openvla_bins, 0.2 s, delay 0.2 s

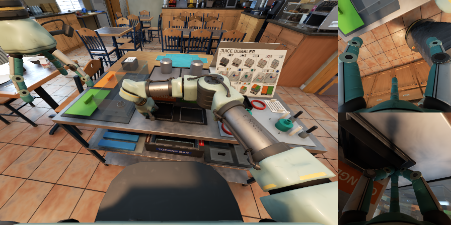R -104 -8 643, 14 31 94, -99 6 13, 0, tips 0 -8 144, 2 5 145, -8 5 142. L -320 -89 336, 0 70 72, 100 0 0, 142, tips 0 82 147, 71 -41 147, -71 -41 147. Base. Camera 501, 0 -69 -72

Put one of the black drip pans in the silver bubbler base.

128 124 124 130 128 128 40 128 128 128 128 128 128 128 128 128 128 128 128 128 128 128 255 128 128 128 128 128 128 128 128 128 128 128 128
